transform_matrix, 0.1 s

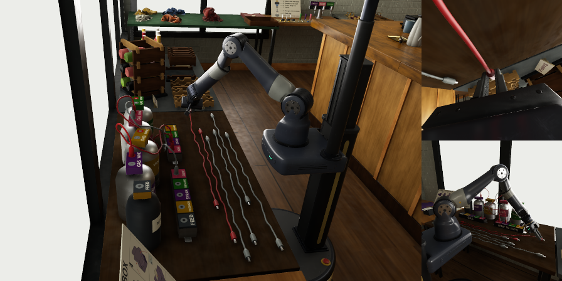R 449 -489 56, 0 -65 -76, 99 -11 9, 16. Base. Camera 698 1295 891, -18 -85 -49, -98 17 6
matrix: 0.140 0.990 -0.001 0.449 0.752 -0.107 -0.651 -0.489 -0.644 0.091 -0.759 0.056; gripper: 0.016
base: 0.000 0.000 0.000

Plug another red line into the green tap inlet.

matrix: 0.320 0.947 0.018 0.458 0.801 -0.260 -0.539 -0.458 -0.506 0.187 -0.842 0.083; gripper: 0.000
